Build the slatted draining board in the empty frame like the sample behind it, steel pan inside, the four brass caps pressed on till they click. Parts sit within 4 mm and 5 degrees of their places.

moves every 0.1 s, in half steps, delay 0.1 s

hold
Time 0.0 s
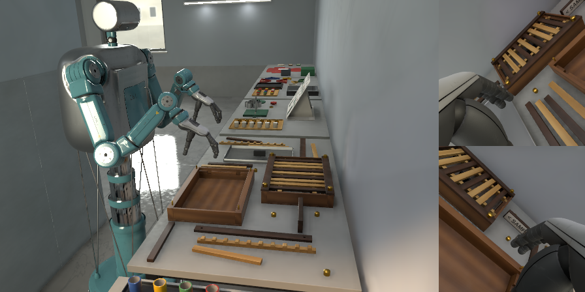C519 R476624574500600500597500476096t515488623i524605624m506606625e396618562 L478618671500600500403500524096t515512623i524395624m506394625e421623712

hold
Li501500500
Li502500500m501500500
Lm502500500
Li502500500
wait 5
Ri501500500
Ri502500500m501500500
Rm502500500
Rm502500500
hold
Ri501500500
hold
Ri500498501 Li500502501
R494494491500498500500t500505501i500491501m500494500 L511498508500504500500t500495501i500509501m500506500e511496514
R483486474500496500500t500511501i500486501m500488500 L529494520500512500500t500489501i500514501m500512500e529486538
R470476455500490500500t500511501i500488500m500488500 L539490528500522500500t500489501i500512500m500512500e536480548
R458468441500478500500t500513500i500490500m500488500 L541488530500530500500t500487500i500510499m500512500
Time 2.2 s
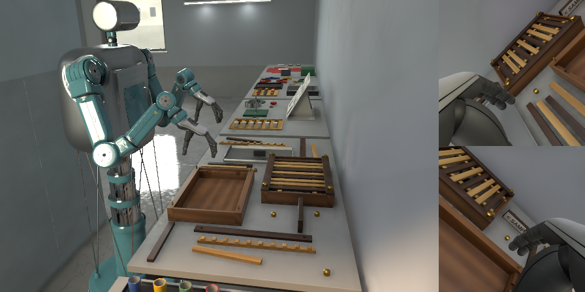C519 R472621569500600500598500480081t515498624i524592626m506596625e394617558 L483617675500600500405500532081t515502624i524408626m506404625e426621718

R451462429500470500500t500512500i500489500m500488500 L537490528500536500500t500488500i500511500m500512500
R447458425500466500500t500512500i500489500m500488500 L538490526500538500500t500488500i500512500m500512500
R445456424500464500500t500512500i500489500m500488500e451462425 L537490528500540500500t500488500i500513500m500512500e529474548
R445458424500464502500t500511500i500488500m500488500e448452423 L537490528498538500500t500489500i500512500m500512500e531466559
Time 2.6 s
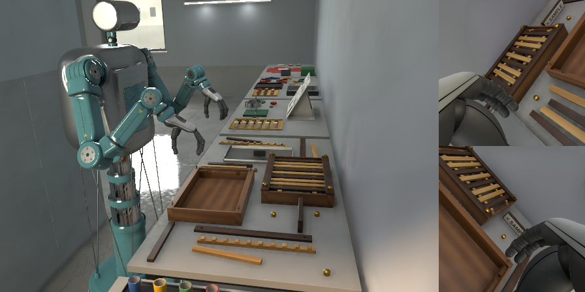C519 R463613555501600500600499501057t515510624i524581626m506583625e384611544 L490615680500600500416500554056t515490624i524420625m506417625e433616727

R446458422500464502500t500510500i500493500m500488500e443442424 L537490528498538500500t500490500i500505500m500512500
R446456422502464500500t500509500i500494500m500495500e445442436 L535492527500538500500t500491500i500505500m500505500
R445456424502464500500t500503500m500496500e453446448 L536490525500538500500t500497500m500504500
R445458424500464500500t500503500e456442453 L538490526500538500500t500497500
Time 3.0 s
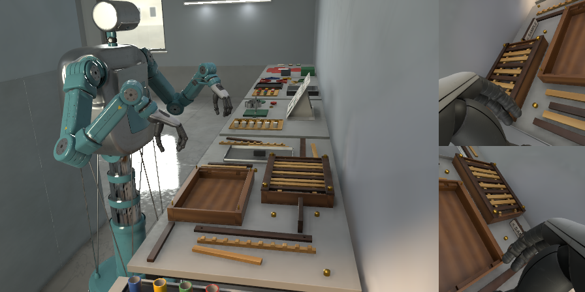C519 R451604538501600500596499528035t515522625i524571626m506572625e373599530 L498613686500600500435500576034t515478625i524429625m506428625e439609735

R447460427500466502500t500503499i500497499m500497499e454434454 L537492528500538500500t500497499i500502499m500503499
R450460431500470502500t501512497i499493498m500493498e464436463 L537492528500538500500t501487497i499507499m500507498
R458466441500478500500t500502500i500499500m500499500e474450475 L538490526500538498500t500497500i500501500m500501500
R470476455500488500500t500498501i500502501e477460481 L538490526500538498500t500492498i499503499m500504499e537456517
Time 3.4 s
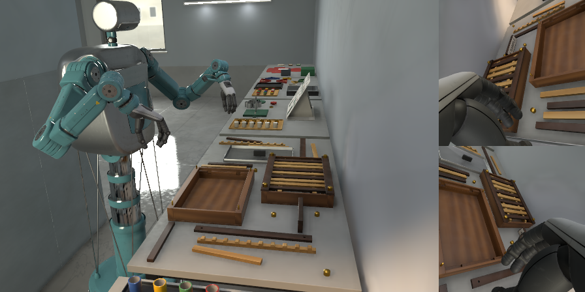C519 R440595522501600500587499549022t516529623i523565624m506566624e365587522 L506611692500600500459500591022t516471623i523434625m506434624e447602737

R483486474m500503501e482472486 L535492527500538500500t499506501i500496500m500497501e539450520
R492494490500498502500 L535492527500538500500i500497501e540450512
L537492528500538500500e542446506
L538490526500538500500e543444500
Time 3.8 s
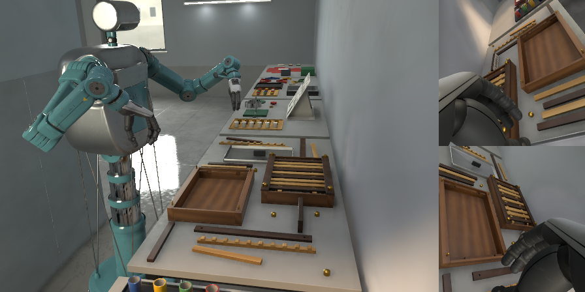C519 R436592518500600500585500553029t515525624i523569626m506569625e362583521 L515609698499600500490500600028t515475624i523431625m506431625e456591740

L539490528500538498500e544440494
L539492528502538498500e546438484
L539490530502532500500e543434480
L539490528500522500500e537440475
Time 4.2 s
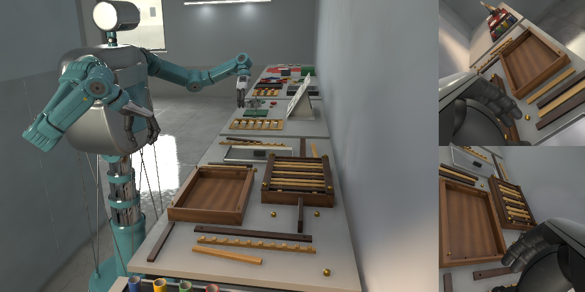C519 R436592518500600500585500553029t515524624i523569626m506569625e362583521 L523607703500600500515500599029t515476624i523431626m506431625e465578737

L530492522500512498500
hold
hold
R500500500
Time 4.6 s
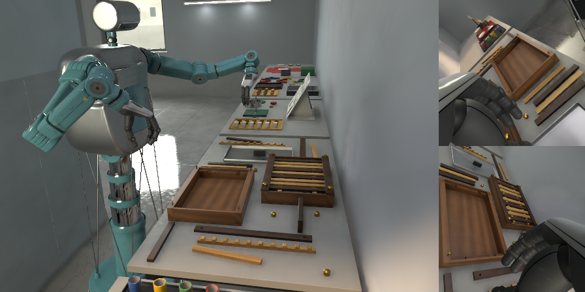C519 R436592518500600500585500553029t515524624i523569626m506569625e362583521 L527606707500600500523500597029t515476624i523431626m506431625e469572734

hold
R500504500 L500504500
R500514500e502516500 L500514500e503516496
R502526500e504530501 L500526500e503534496
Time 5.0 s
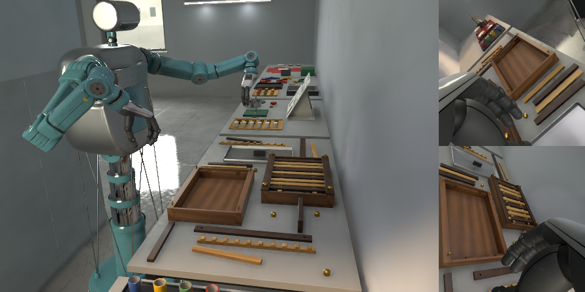C519 R436594518500600500585500553029t515524624i523569626m506569625e362585521 L527607707500600500522500597029t515476624i523431626m506431625e469574734

R502536498e506540499 L500538498500500502500e505546497
R502544498e504548501 L502546498e504552499
R500554500e503554505 L502556500e502560500
R500550500e504552503 L500550500e502558502
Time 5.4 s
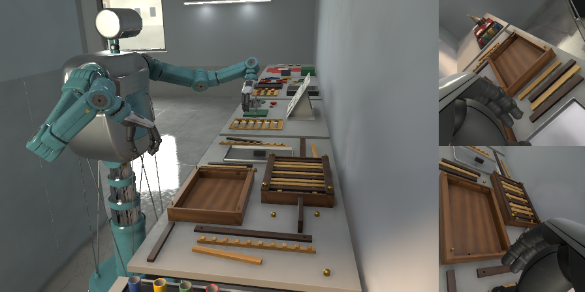C519 R437605518500600500585500553029t515524624i523569626m506569625e363595522 L528619707499600500522500597029t515476624i523431626m506431625e469585734

R500546500e506550501 L500546500e504554503
R500542500e506548501 L500544500e504552503
R500540500e506544499 L500540500e504550503
R500540500500500502500e506544499 L500538500e504550503
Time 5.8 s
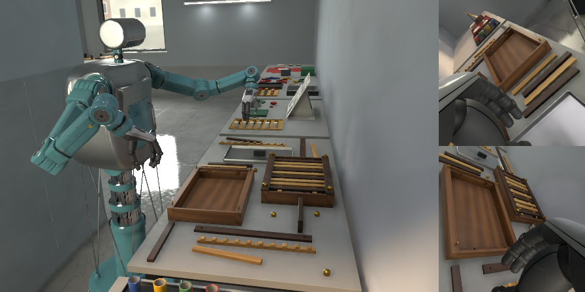C519 R437614517500600500585500553029t515524624i523569626m506569625e364606522 L528628707499600500523500597029t515476624i523431626m506431625e470597735

R500542500e506546501 L500542500e503550505
R502538500e504544501 L500540500e503550505
R500538500e504544501 L500538500e503548505
R500540500e504544501 L500538500e503548505
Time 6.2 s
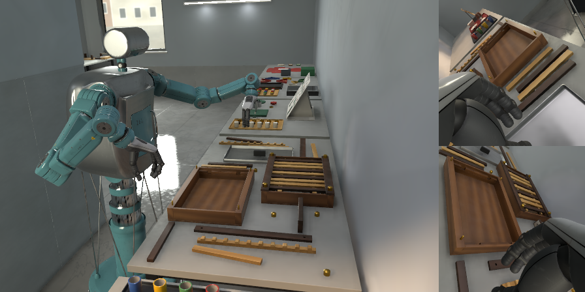C519 R437623517499600500585501553029t515524624i523569626m506569625e366615522 L528637707500600500522500597029t515476624i523431626m506431625e471607735

R500542500e504546503 L500542500e503550505
R500538500e506544501 L500540500e503550505
R500538500e506546501 L500538500e505550505
R500540500e506548501 L500538500e505550505
